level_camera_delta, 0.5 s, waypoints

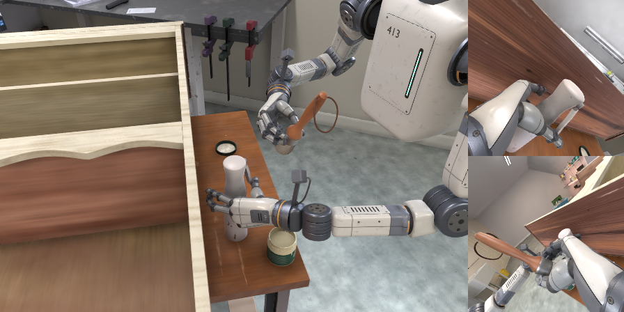R 123 498 683, 48 22 -85, -87 -1 -50, 33, tips 15 21 124, 24 70 125, 6 69 125, -10 43 56, -22 41 51. L -13 605 621, -37 25 90, 92 -2 38, 96, tips 15 12 123, 23 -104 125, 6 -104 125, -10 -40 66, -21 -39 60. Camera 772, -1 63 77, 100 2 0

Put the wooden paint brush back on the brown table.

R469591567558513523485t503529491i498485496m499486495r500500500l501499501 L521484444t500499501i500500500m501500499r500500500l500500500
